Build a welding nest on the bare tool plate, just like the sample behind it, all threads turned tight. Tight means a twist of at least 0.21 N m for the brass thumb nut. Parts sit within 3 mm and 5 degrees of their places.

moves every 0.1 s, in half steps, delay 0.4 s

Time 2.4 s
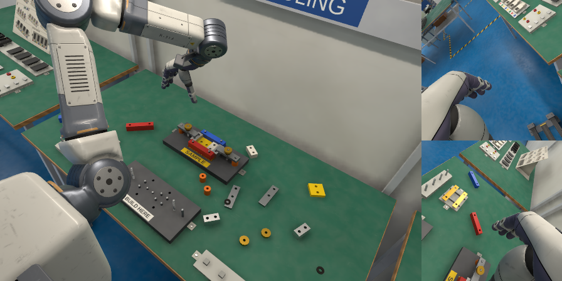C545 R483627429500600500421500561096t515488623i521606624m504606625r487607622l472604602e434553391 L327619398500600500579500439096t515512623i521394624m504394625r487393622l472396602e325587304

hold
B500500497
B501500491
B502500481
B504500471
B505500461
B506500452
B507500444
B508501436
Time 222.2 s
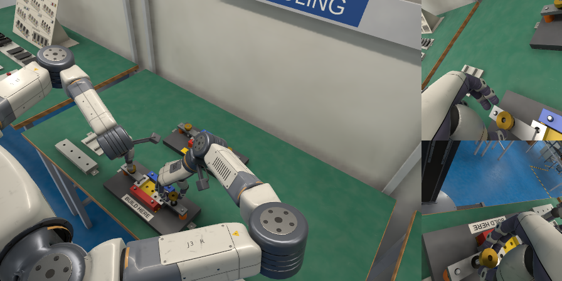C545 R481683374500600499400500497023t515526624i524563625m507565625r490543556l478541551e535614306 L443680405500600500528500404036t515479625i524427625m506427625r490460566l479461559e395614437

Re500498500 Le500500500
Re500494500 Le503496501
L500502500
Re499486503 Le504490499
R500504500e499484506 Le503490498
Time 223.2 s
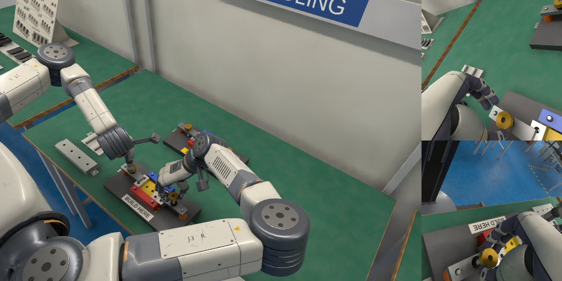C545 R481683374500600499400500498023t515526624i524564625m506565625r490543556l478541551e535612307 L443680405500600500528500404036t515479625i524427625m506427625r490460566l479461559e395612436

Re497478507 Le504480495
R500500500502500499500e496476508 Le504480495
Re496476508 Le504480495
Re496476508 Le505478494
Re494478509 Le505480494
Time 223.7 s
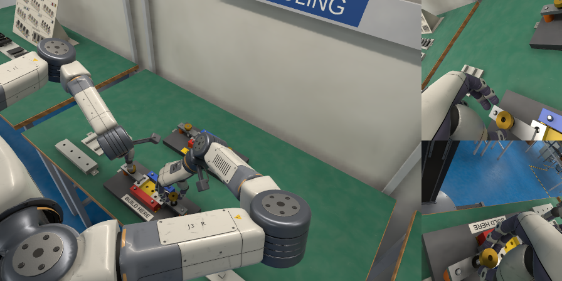C545 R481683374500600499400500498023t515526624i524564625m506565625r490543556l478541551e534607309 L443680405500600500528500404036t515479625i524427625m506427625r490460566l479461559e396608436

Re494478509 Le504480495
Re494478509 Le503480493
Re493478507 Le503480493
Re491478508 Le504478492
Re492478510 Le504478492
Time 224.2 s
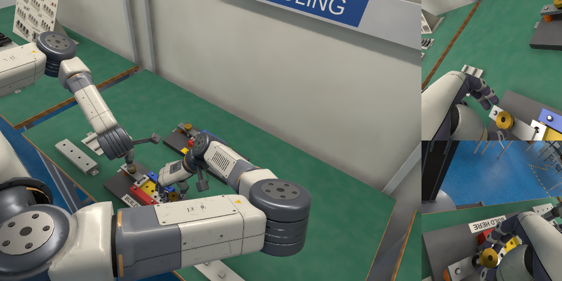C545 R481683374500600500400500498023t515526624i524564625m506565625r490543556l478541551e533601311 L443680405500600500528500404036t515479625i524427625m506427625r490460566l479461559e397603435

Re491480508 Le504480492
Re493484507 Le503484493
R500498500e493486505 Le501486494
R499498498e495488503 L498498501e501488494
Re495488503 Le502488496
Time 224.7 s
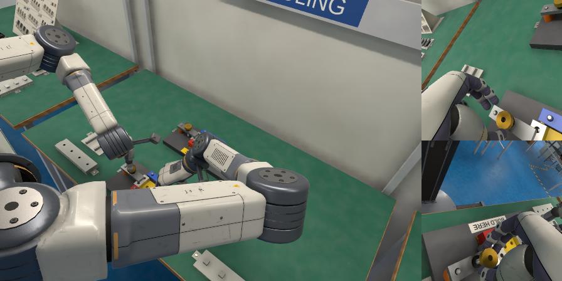C545 R481683374500600500400500498023t515526624i524564625m506565625r490543556l478541551e531596313 L443680405500600500528500404036t515479625i524427625m506427625r490460566l479461559e398598433

hold
Re497494502 Le501494497
hold
hold
hold
